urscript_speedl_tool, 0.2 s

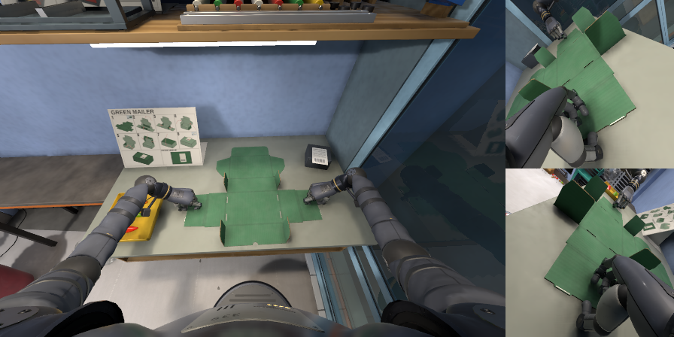R 280 706 376, -8 100 0, -100 -8 -5, 18, tips 17 24 107, 17 70 108, 6 44 74, -10 40 66, -21 39 60. L -277 707 349, 8 100 0, -99 8 -5, 18, tips 17 -24 106, 17 -69 107, 6 -44 74, -10 -40 66, -22 -39 60. Base. Head 0 50. Camera 704, 0 77 64, 100 0 0

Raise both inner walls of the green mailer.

speedl(in_tool([-0.004, 0.008, -0.032, 0.00, 0.00, 0.00]), a=5) # right
rq_move(207) # right
set_thumb([-0.006, 0.002, -0.003]) # right
set_index([0.000, 0.000, 0.000]) # right
set_middle([0.000, 0.000, 0.000]) # right
set_ring([0.000, 0.000, 0.000]) # right
set_little([0.000, 0.000, 0.000]) # right
speedl(in_tool([0.003, -0.009, -0.031, 0.00, 0.00, 0.00]), a=5) # left
rq_move(207) # left
set_thumb([0.000, 0.000, 0.000]) # left
set_index([0.000, 0.000, 0.000]) # left
set_middle([0.000, 0.000, 0.000]) # left
set_ring([0.000, 0.000, 0.000]) # left
set_little([0.000, 0.000, 0.000]) # left
set_base([0.000, 0.000, 0.00])
set_head([0.00, 0.00])
